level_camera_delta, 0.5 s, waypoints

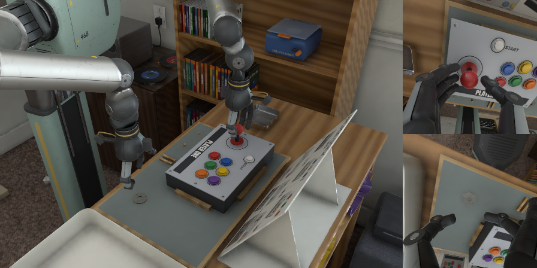R -194 719 781, 1 100 3, 18 -3 98, 48, tips 0 -34 129, 23 102 129, 0 32 131, -23 98 133. L 94 694 959, 1 100 0, -45 0 -89, 41, tips 0 30 145, 23 -28 147, 0 -28 147, -23 -28 147. Base. Camera 819, -1 60 80, 100 2 0

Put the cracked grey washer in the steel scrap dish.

R500500500500500500501t500500500i500500500m500500500r500505495 L502500500499373501499t500500500i500500500m500500500r500500500
